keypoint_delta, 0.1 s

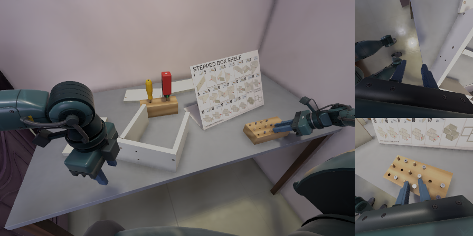R 437 517 510, -57 71 42, 59 0 81, 23. L -173 371 217, -2 100 2, 15 -2 99, 40. Base. Head -22 42. Camera 579, 0 67 74, 100 0 0

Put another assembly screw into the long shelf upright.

R500501500512499517487499483 L500500500 B500500500
